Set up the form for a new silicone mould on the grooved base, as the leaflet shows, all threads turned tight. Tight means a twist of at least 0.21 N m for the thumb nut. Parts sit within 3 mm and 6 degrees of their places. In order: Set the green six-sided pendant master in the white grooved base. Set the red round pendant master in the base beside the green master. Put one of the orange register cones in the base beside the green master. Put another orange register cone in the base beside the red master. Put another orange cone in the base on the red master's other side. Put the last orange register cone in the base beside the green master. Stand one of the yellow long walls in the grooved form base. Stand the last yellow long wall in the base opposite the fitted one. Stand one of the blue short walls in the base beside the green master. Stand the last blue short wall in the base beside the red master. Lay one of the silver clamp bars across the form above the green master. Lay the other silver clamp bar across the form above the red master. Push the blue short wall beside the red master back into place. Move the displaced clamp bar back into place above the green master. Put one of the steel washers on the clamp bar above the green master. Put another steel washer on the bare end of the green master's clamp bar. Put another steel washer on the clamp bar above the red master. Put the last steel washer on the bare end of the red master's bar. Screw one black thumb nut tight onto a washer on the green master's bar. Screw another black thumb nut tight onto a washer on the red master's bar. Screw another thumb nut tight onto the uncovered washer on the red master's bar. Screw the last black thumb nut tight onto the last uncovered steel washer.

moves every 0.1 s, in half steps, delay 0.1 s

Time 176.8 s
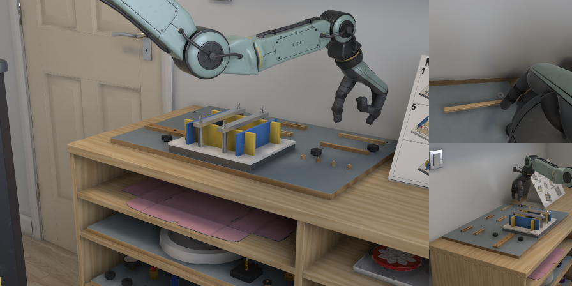C518 R593601619483598514596513523046t520512647i520601648m508552589r487548580e496549561

R539518515496506499500
R530518512
R524516510498504499500
R523516507
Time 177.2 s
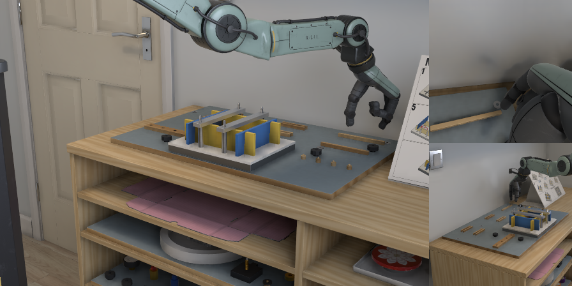C518 R602605623483598512597515519046t520512647i520601648m508552589r487548580e507533567

R515514505499502497500
R506512500
R500508500
hold
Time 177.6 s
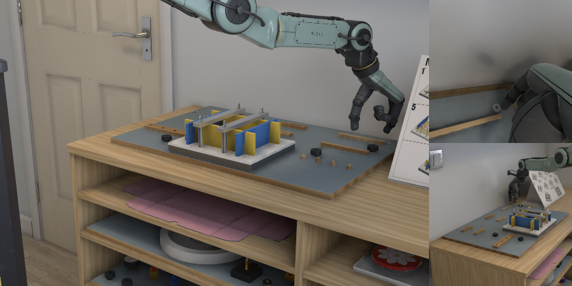C518 R604607623484598511597514518046t520512647i520601648m508552589r487548580e510527568

hold
hold
R500498500e498508499
Re496520499
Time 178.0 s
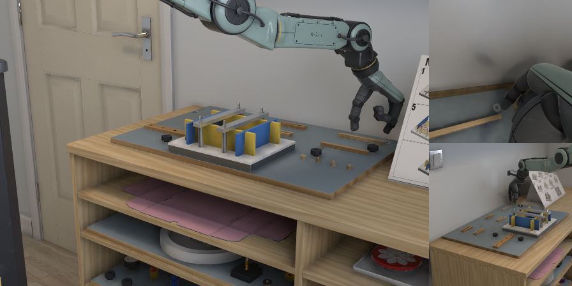C518 R604607623484598511597514518046t520512647i520601648m508552589r487548580e510528568

Re495532496
Re495542496
Re495544496
Re496542499
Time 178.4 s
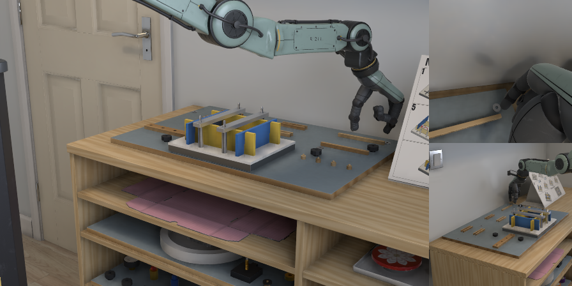C518 R604607623484598511597514518046t520512647i520601648m508552589r487548580e508537568

Re498540499
Re500540500
Re500536500
R500500500e502530501
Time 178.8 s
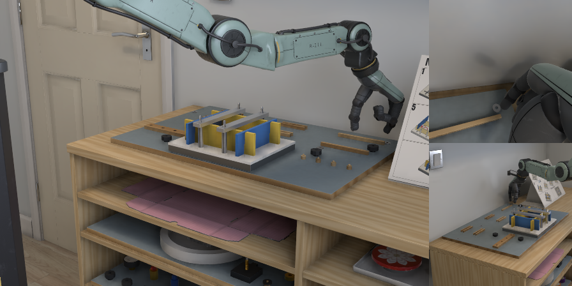C518 R604607623484598511597514518046t520512647i520601648m508552589r487548580e508546567

R500500500e502520501
R500500500e502512501
Re502504501
hold
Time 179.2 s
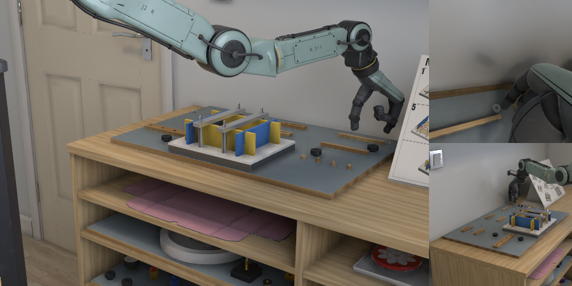C518 R604607623484598511597514518046t520512647i520601648m508552589r487548580e508549567

hold
hold
R504518508
R508532513
R506528508
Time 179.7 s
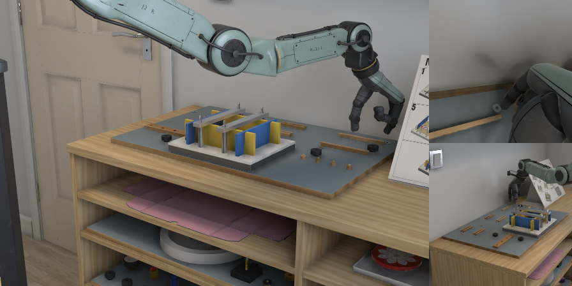C518 R604610624484598511597514518046t520512647i520601648m508552589r487548580e509546569

R504518501
R500514500
R500510500
hold
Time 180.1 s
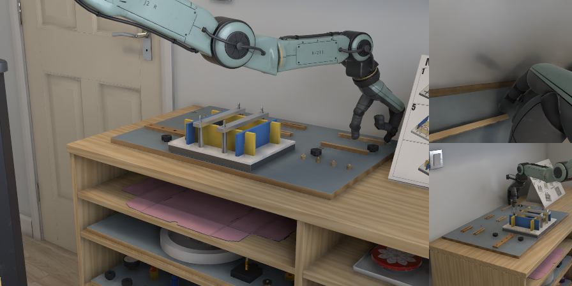C518 R605613625484598511597514518046t520512647i520600648m508552589r487548580e510545569

hold
R487506508
R476504517i499501500
R471504520
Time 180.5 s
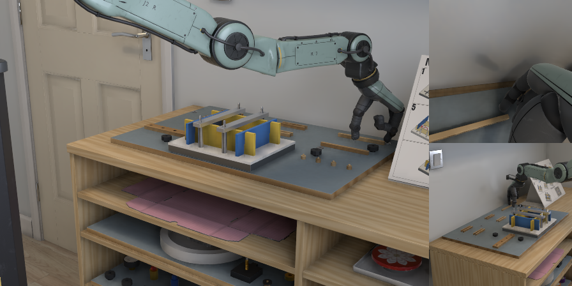C518 R604614626485598512597513518046t520512647i520602648m508552589r487548580e508548569

R470506522
R470506522
R468504521i501498501
R468504521i501497501
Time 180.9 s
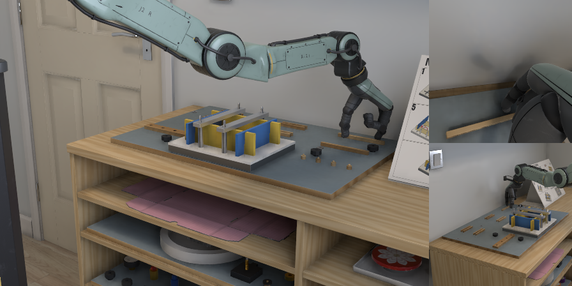C518 R599614630485598512598513518047t520512647i518602648m508552589r487548580e504552571

R469506524
R469506524i502496500
R468506521
R468506521
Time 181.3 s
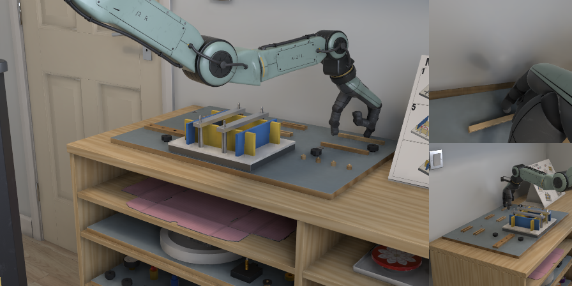C518 R592614635485598512598513518046t520512647i519601649m508552589r487548580e499557573

R470504522
R469504524
R469504524
R470504522
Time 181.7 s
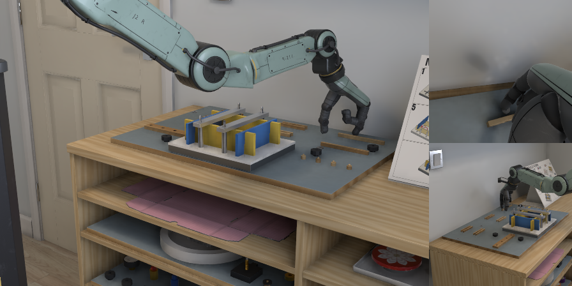C518 R586614640485598512598513518046t520512647i520600648m508552589r487548580e495560575

R470504522
R470504522
R470504522
R470504522
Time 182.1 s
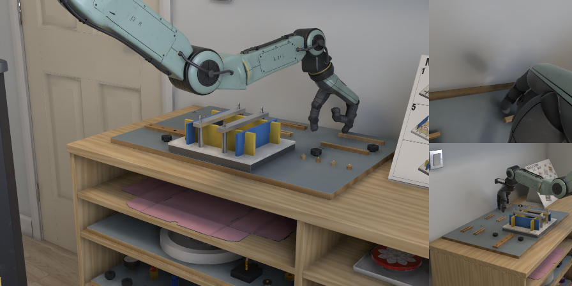C518 R580614645485598512598513518046t520512647i520600648m508552589r487548580e492562576

R472504521i500499500
R481504513
hold
R498500499
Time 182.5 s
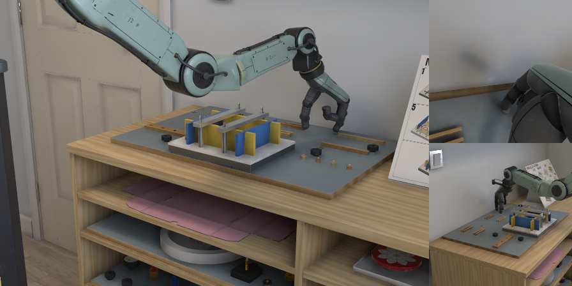C518 R576614648485598512598513518045t520512647i520600648m508552589r487548580e490563577

R499494497
R492478493
R487464489i500501500
R490472493
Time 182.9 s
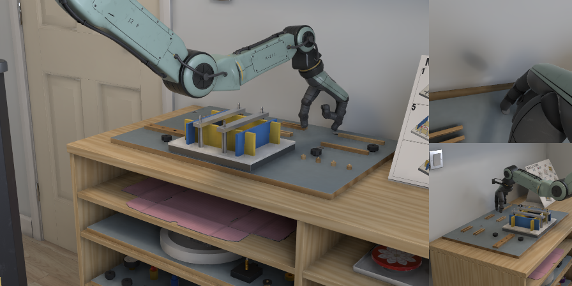C518 R574610648484598511597514518045t520512647i520599648m508552589r487548580e489564577

hold
hold
hold
R522508496493494487500i500499497
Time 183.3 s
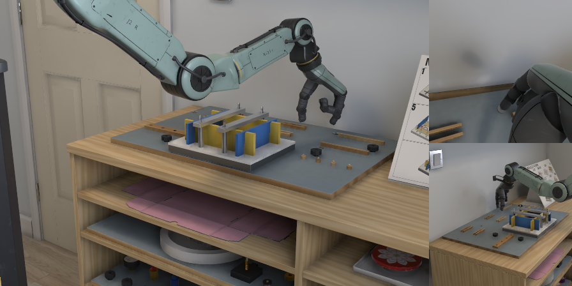C518 R574608647484598511597514518045t520512647i520600648m508552589r487548580e489564577

R544516493487488475500t500504494i500495491
R544522495487486475500t501508486i501492486
R535522496490488478500t502511483i502491486
R520516498494494486500t502510487i502491491
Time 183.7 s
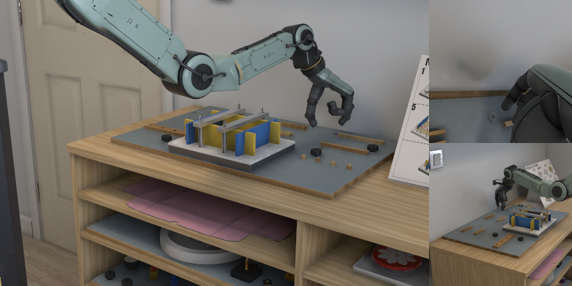C518 R582612645498600502597501526035t521518638i521592637m508552589r487548580e489564577

R506512500t501509494i502491496
Rt500510498i501491499
Ri501494500
hold
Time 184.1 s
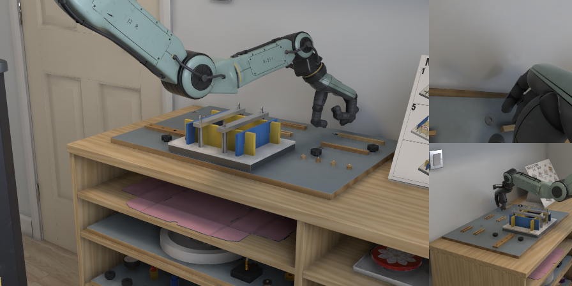C518 R584614645503600500596497527017t522530629i523581631m508552589r487548580e489564577

Rt501500500i500499500
Rt501500500
R505506504t500497500i500499500
R515522513501500498500t500501499i501497499m500500498r500500498
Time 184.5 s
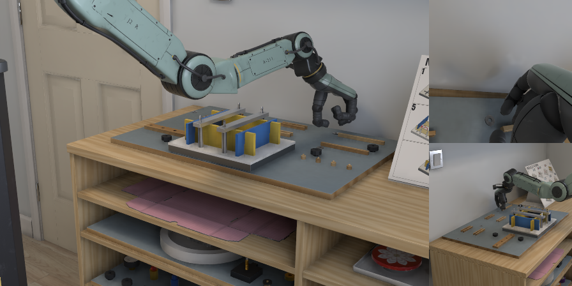C518 R584614645503600501596497527014t523533629i523579631m508552589r487548580e489563577

R518526516t500501500i500500499m500500501r499500500
R510520509t500502500i500501500r499500500
R503512503r500500501
R498512499
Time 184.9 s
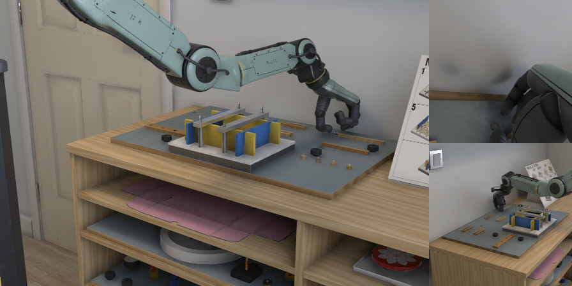C518 R587619648503600501596497527013t523533629i523579630m508552590r486548580e491560579

R498510499
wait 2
Rt500503500i500497500
Rt500505500i501495500
hold
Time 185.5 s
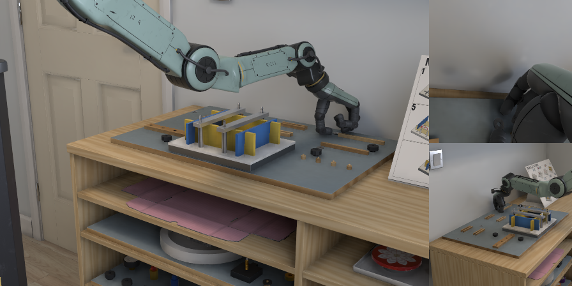C518 R587620648504600501596496527012t522534628i523578630m508552590r487548580e491560579

Ri501495500
Ri500495500
Ri500495500
Rt500502500i500495500
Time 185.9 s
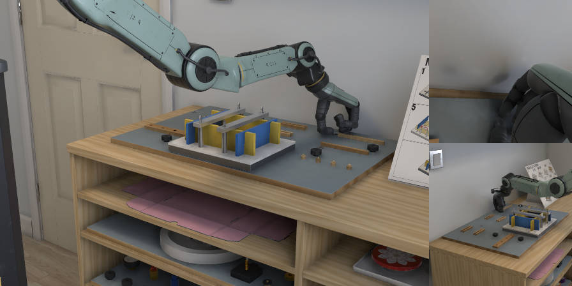C518 R587620648504600501596496527005t522538628i524573630m508552590r487548580e491560579

Rt500503500i501495500
Rt500504500i501495500
Rt500501499i500499499m500500499
R500504500500500500500t500503498i500497498m500500497r500500497
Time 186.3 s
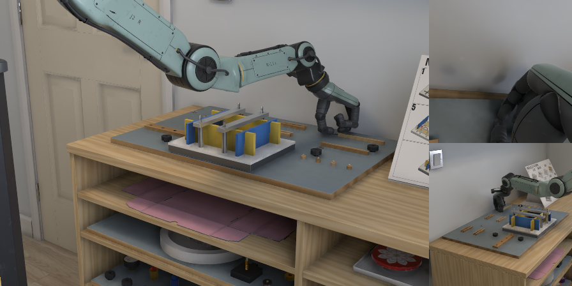C518 R587620648504600501596496527003t522539629i525569631m508552590r487548580e491560579

Rm500499496r500500496
R499498497t501505498i501496498m500500496
R497490497m500500496r500500496
R489478494500498500500t500504499i501496499m500500496
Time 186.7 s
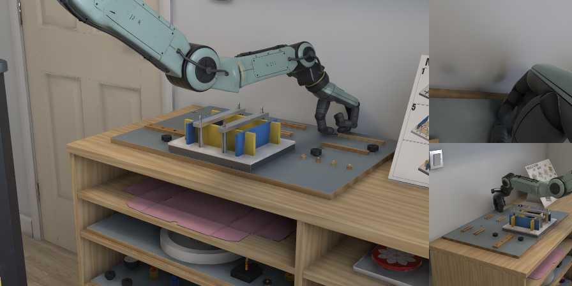C518 R587620647504600501596496527003t523539629i524569631m508552586r487548576e491561579

R475464488500494500500t499503499i500497499m500500496r500500497
R459460479500492500500m500501497r500501498
R448460473500490500500t500503499m500501499
R444460472499490502500
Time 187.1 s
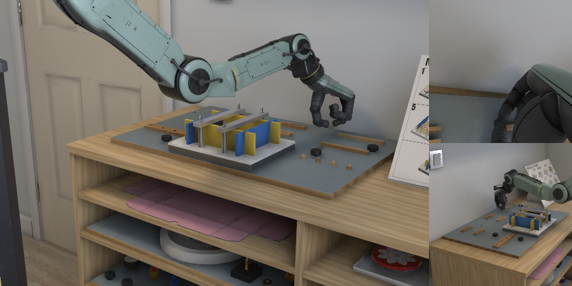C518 R580612644504600502595495532003t522539629i524569631m508553581r487549572e484570573

R440460471499488502500i501496498r500501499
R433458466499486502500t500505498i501495498m500500499
R428456463499486502500m500500498r500501498
R420454460497486501500m500500497
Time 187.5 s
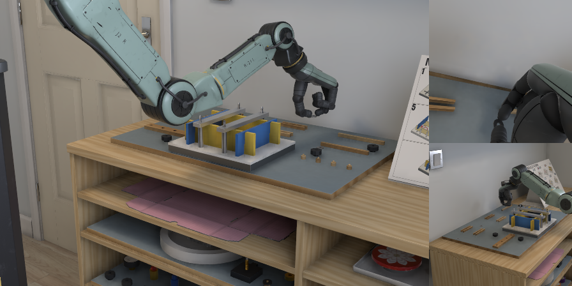C518 R566603637504600502591495540003t522539629i524569631m508553581r487550571e475580567

R411452455497484501500
R408454454499482502500
R404460453499480504500
R415476458497482503500
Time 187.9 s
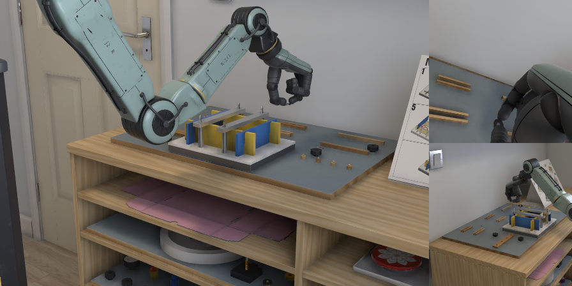C518 R546593627505600503586494551003t522539629i524569631m508553578r486550570e466587559

R437498467497488503500
R462512482499492504500
R485514493
R498510499t500504498r500500499
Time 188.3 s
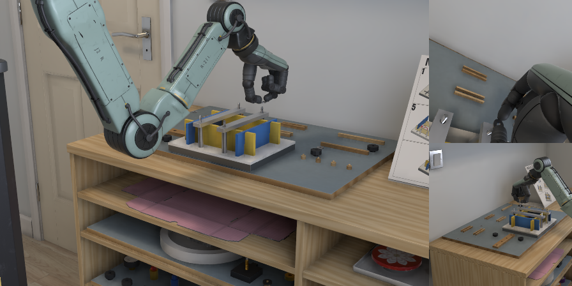C518 R534592621504600503581495558003t522539629i524569631m508553578r486550570e460591554

Rt500503499i501496498m500500501r500500501
Rm500500502
Rm500500503r500499502
Rr500499502
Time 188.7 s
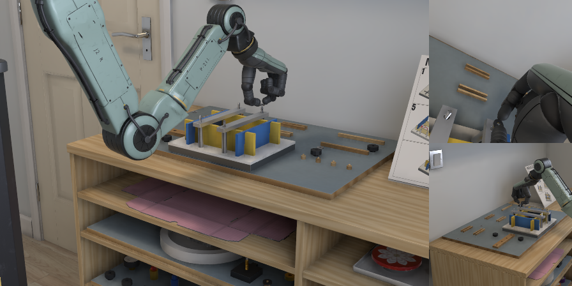C518 R534593621503600502581496559003t522539629i525569631m508553579r486550571e460591554

R502500501
R504502501
R504504501
R502508501
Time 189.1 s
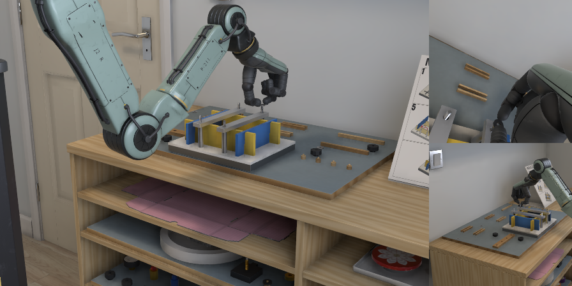C518 R534593622503600502581496559003t522539629i525569631m508553581r487549572e460591554

R500510500
R500510500
R500510500
R500512500
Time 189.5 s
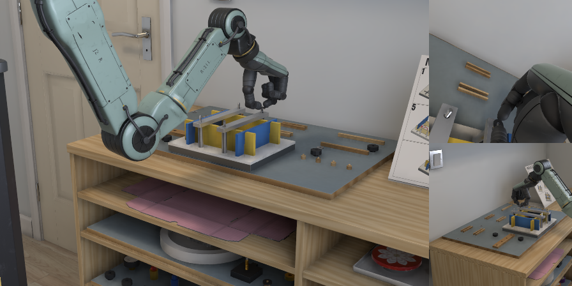C518 R534596622503600502581496559003t522539629i525569631m508553581r487549572e459591554

R500512500
R500510500
hold
hold
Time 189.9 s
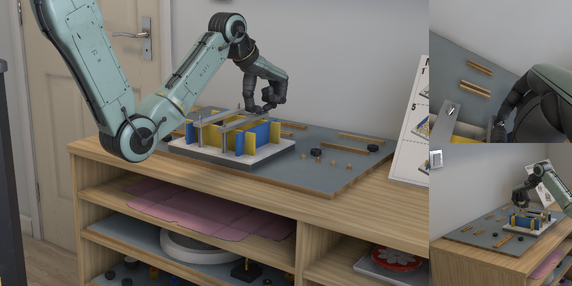C518 R534598622503600502581496559003t522539629i525569631m508553581r487549572e458592553

hold
Rt500502499i500498499
Rt500501500i500499500
Rt500499500i500501500
hold
Rt500498500i500502500
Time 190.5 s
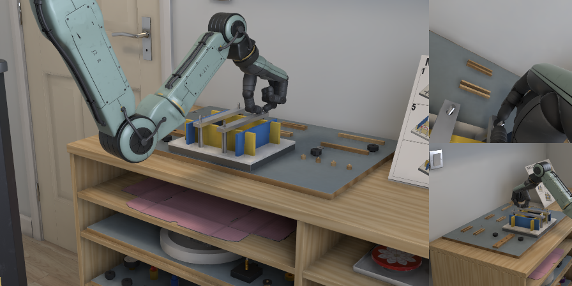C518 R534598622503600502581496559004t522538629i525569632m508553581r487549572e458592553

Rt500496500i499506500m500500503r500499503
Rt500494500i499509499m500500506r500499505
Ri499508499m500500506r500499505
Rt500498499m500500505r500500504
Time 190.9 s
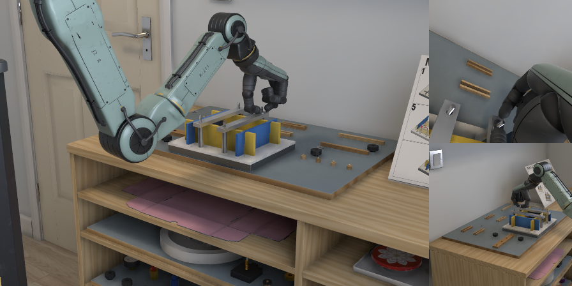C518 R534598622503600502581496559012t522534629i524576631m508553585r487548576e458592553

Rt500501500
R500492500t500501500r500500502
R500478500
R509470499500510500500
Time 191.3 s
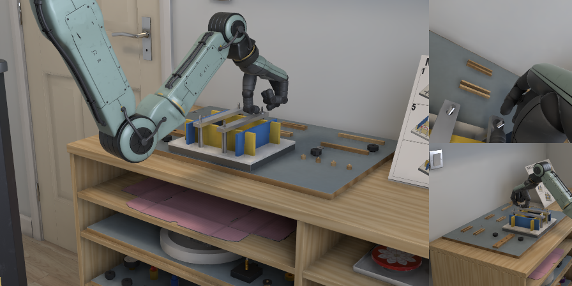C518 R534597622503600502581496559014t522533629i523579631m508553589r487548579e459591554

R522470496500526500500m499500501
R533478496500542500500
R544492495498554499500
R550502495498560499500
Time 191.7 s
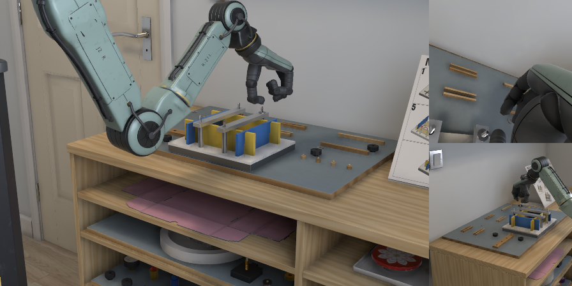C518 R540591621503600502593496537014t522533629i523579631m508553590r487548580e463588559

R550508495498562499500
R550512495498564499500
R550518495501564498500
R552524495501564498500
